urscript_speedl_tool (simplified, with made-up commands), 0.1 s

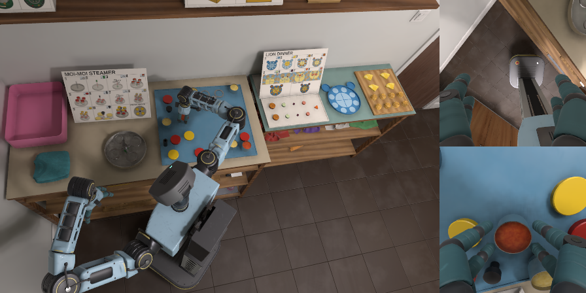R 7 1550 929, 1 100 -1, -17 0 -98, 53, tips 19 -34 131, 19 34 131, -19 35 131, -19 -35 131. L -320 1259 321, 0 100 0, 55 0 84, 112, tips 19 66 131, 19 -66 131, -19 -66 131, -19 66 131. Base. Camera 1607, 12 89 43, 99 -14 0

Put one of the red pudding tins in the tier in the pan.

right: speedl(in_tool([-0.004, 0.007, 0.012, 0.00, 0.00, 0.00]), a=5)
right: rq_move(135)
right: set_thumb([0.000, 0.000, 0.000])
right: set_index([0.000, 0.000, 0.000])
right: set_middle([0.000, 0.000, 0.000])
right: set_ring([0.000, 0.000, 0.000])
left: speedl(in_tool([0.000, 0.000, 0.000, 0.00, 0.00, 0.00]), a=5)
left: rq_move(0)
left: set_thumb([0.000, 0.000, 0.000])
left: set_index([0.000, 0.000, 0.000])
left: set_middle([0.000, 0.000, 0.000])
left: set_ring([0.000, 0.000, 0.000])
set_base([0.000, 0.000, 0.00])
